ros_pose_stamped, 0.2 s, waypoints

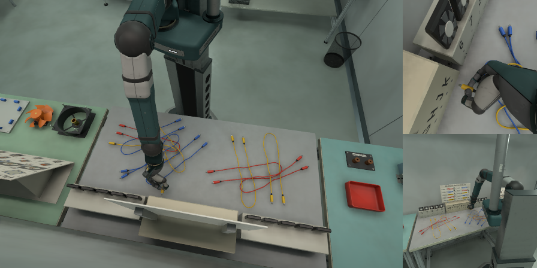R 608 297 41, 27 73 -63, 22 -68 -70, 1, tips 18 35 106, 19 56 108, 6 45 63. Base. Camera 683 533 943, -38 -22 -90, -48 88 -1
pose: {position: {x: 0.6081, y: 0.2967, z: 0.0413}, orientation: {x: -0.902, y: -0.050, z: -0.169, w: 0.395}}
gripper: {position: 0.0010}
thumb: {thumb_x: 0.0183, thumb_y: 0.0346, thumb_z: 0.1059}
index: {index_x: 0.0186, index_y: 0.0558, index_z: 0.1078}
middle: {middle_x: 0.0063, middle_y: 0.0453, middle_z: 0.0625}
base: {forward: 0.0000, left: 0.0000, turn_left: 0.000}

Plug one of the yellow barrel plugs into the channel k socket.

pose: {position: {x: 0.6160, y: 0.2982, z: 0.0416}, orientation: {x: -0.891, y: -0.036, z: -0.197, w: 0.407}}
gripper: {position: 0.0000}
thumb: {thumb_x: 0.0194, thumb_y: 0.0399, thumb_z: 0.1037}
index: {index_x: 0.0199, index_y: 0.0493, index_z: 0.1044}
middle: {middle_x: 0.0063, middle_y: 0.0449, middle_z: 0.0628}
